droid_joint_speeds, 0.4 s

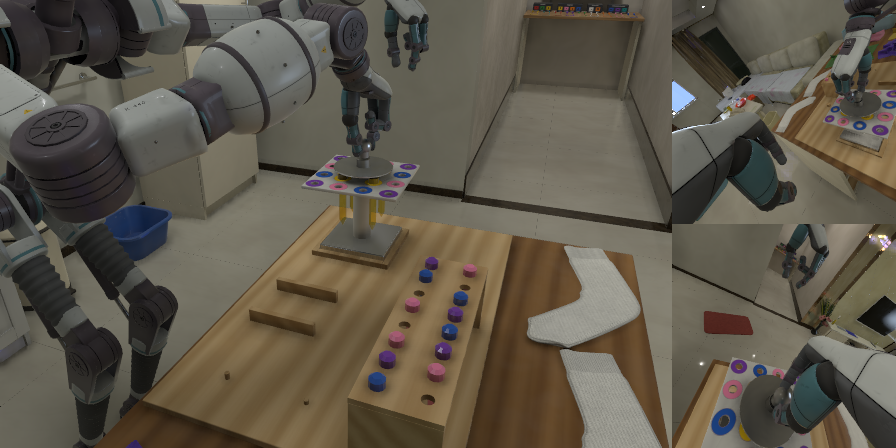R joints 107 19 -70 95 81 -70 -2, 707 171 240, -2 -1 -100, 28 96 -1, 13, tips 20 34 153, 24 79 155, 9 55 87. L joints 84 78 -32 105 90 -77 -2, 673 483 346, 1 0 -100, -91 42 -1, 17, tips 22 -32 153, 23 -85 155, 9 -54 93. Torso joints 411. Base. Camera 1095 -751 571, -39 80 -45, 90 44 -1

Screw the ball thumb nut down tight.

[0.00, 0.00, 0.00, -0.01, 0.00, 0.00, 0.00, 0.84, -0.025, -0.039, 0.007, 0.013, 0.037, 0.007, 0.000, 0.000, 0.000, 0.00, -0.01, 0.00, -0.01, 0.00, 0.00, 0.00, 0.86, 0.000, 0.000, 0.000, 0.000, 0.000, 0.000, 0.000, 0.000, 0.000, 0.000, 0.000, 0.000, 0.000]
